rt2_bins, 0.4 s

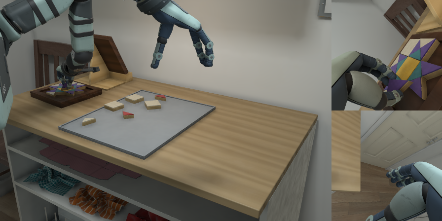R 480 -252 337, 0 0 -100, 100 0 0, 81, tips 13 -10 103, 18 89 104, 3 90 105, -11 90 102. L 271 512 72, -12 35 -93, 31 -88 -37, 17, tips 13 -24 104, 20 -53 105, 5 -55 105, -8 -35 50. Base. Camera 267 -853 499, 27 88 -38, 96 -29 0

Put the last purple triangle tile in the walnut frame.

0 128 128 128 128 128 128 0 128 128 128 128 128 128 128 128 128 128 128 128 106 140 122 140 133 175 247 128 128 128 128 128 128 128 128 128 128 128 128 128 128 128
